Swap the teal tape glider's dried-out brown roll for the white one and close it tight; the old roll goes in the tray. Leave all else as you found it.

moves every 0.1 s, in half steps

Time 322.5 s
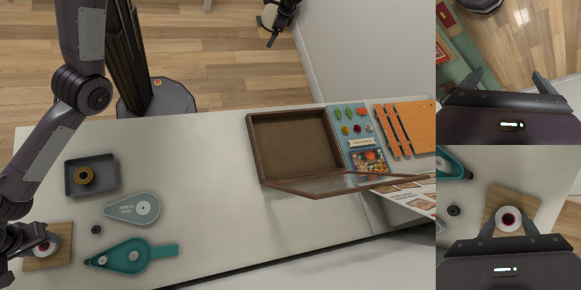C569 R408690231511598481413500450056e445614318 L594685448500600500531500595110e505626463

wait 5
R500498504
hold
hold
hold
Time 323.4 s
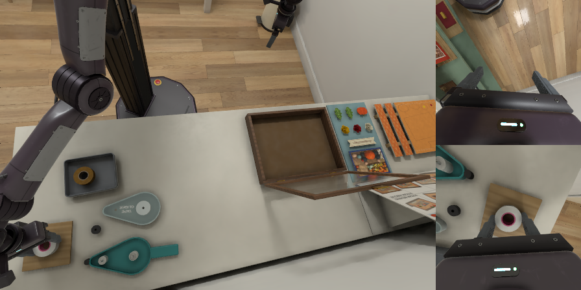C569 R408690231511598481413500450056e446614318 L594685448500600500531500595110e505626463

R499482502
R503464502
R522442499
R543432495
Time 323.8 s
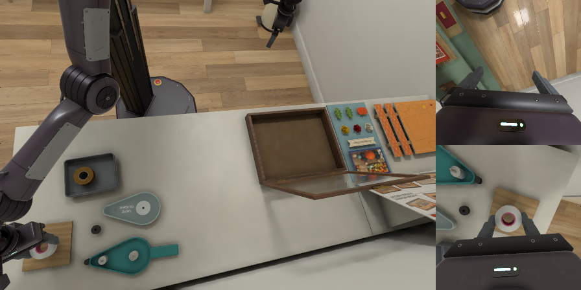C569 R412681231511597481413500450056e449616319 L594685448500600500531500595110e505626463

R572450492
R595476490
R606492487
R607498485498500499500
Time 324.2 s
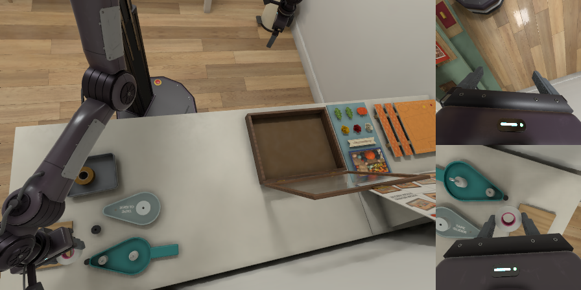C569 R433676228511598481413500450056e457618323 L594685448500600500531500595110e505626463

R606500487
R606498487e524502507
R603498488
R593498489
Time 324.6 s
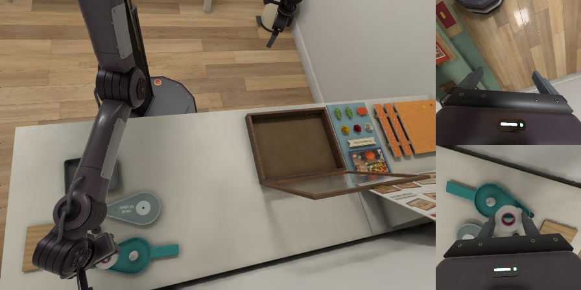C569 R456676225511597480413500450056e463619325 L594685448500600500531500595110e505625463

R580498492
R561498495
R537500497
R517504499
